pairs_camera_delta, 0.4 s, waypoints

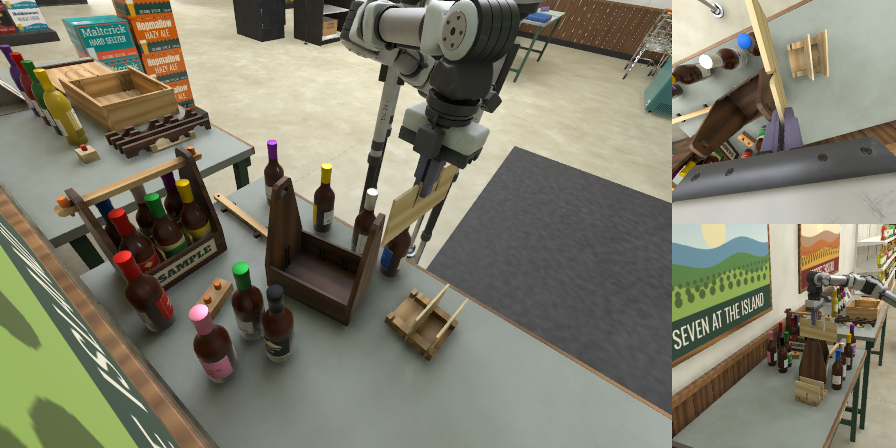R 144 -61 499, -8 72 69, 70 53 -47, 4. Base. Camera 667, 9 -72 -69

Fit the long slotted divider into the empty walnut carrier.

position x=-87 y=-38 z=+19 rotation rx=-0.3 ry=+2.5 rz=+2.5 grip=-4
